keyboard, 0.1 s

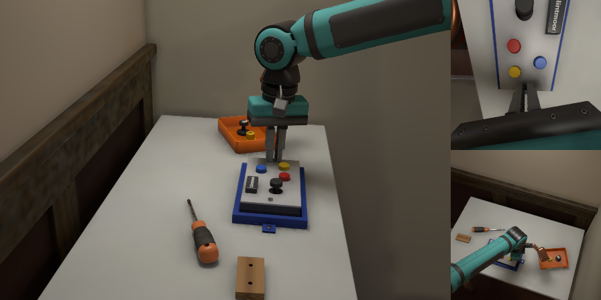R 109 419 890, 0 100 0, -99 0 -15, 7. Camera 470, 1 42 91, 100 -3 0

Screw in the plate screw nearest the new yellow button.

> d1 s1 e12 x7
